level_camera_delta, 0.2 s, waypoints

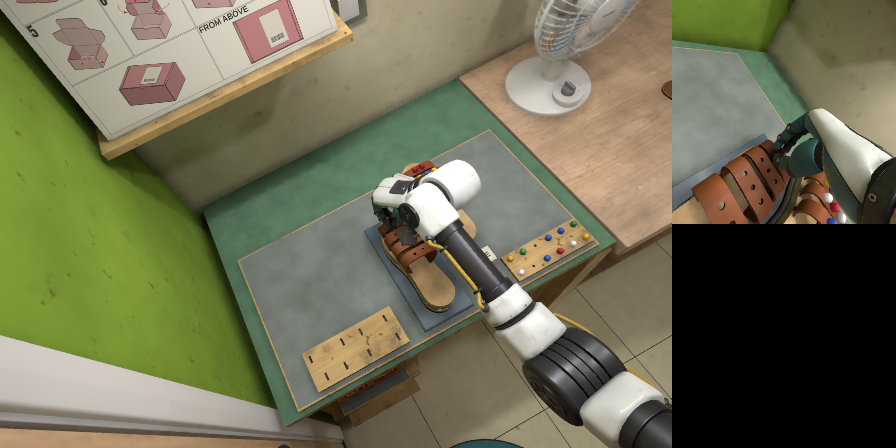R -18 775 423, -5 100 3, -82 -6 57, 4, tips 16 36 124, 24 53 125, 6 57 125, -10 42 59, -22 41 54. Base. Camera 896, -15 87 47, 99 17 0

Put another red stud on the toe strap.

R501500500500500500496t500505499i499498499m500497499r500500500l500500500 B500500500
